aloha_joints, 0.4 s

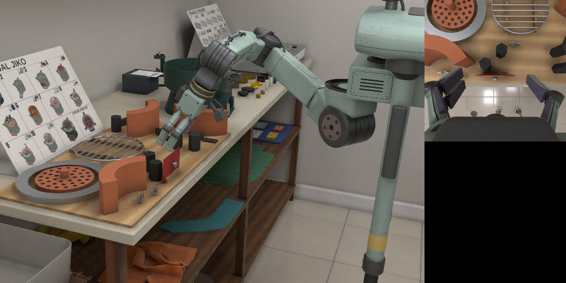R joints 36 112 -70 125 92 -94 93, 632 193 121, 46 0 -89, -1 -100 0, 116. Torso joints 601. Base. Camera 94 1407 606, 32 -88 -35, -94 -35 3
[0.631, 1.959, -1.223, 2.188, 1.602, -1.637, 1.616, 0.97, 0.601, 0.000, 0.000, 0.000]

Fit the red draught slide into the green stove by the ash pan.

[0.625, 1.920, -1.303, 2.239, 1.527, -1.598, 1.660, 0.97, 0.602, 0.000, 0.000, 0.000]
